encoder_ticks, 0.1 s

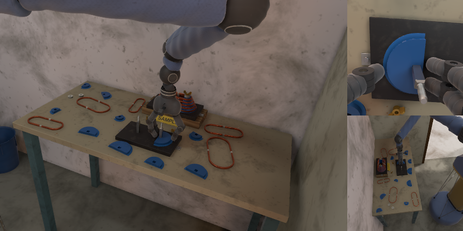R joints 93 83 -123 107 -60 -9 39, 512 -659 51, 0 0 -100, 31 95 0, 56, tips 0 -41 177, 15 38 178, -15 39 178. Torso joints 839. Base. Camera -435 -689 702, 86 0 -51, 5 -99 9
3102,2997,644,3260,1364,1950,2494,56,0,-41,177,15,38,178,-15,39,178,839,0,0,2048

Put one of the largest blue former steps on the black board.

3128,3022,679,3301,1299,1950,2529,88,0,-58,177,15,56,178,-15,56,178,840,0,0,2048
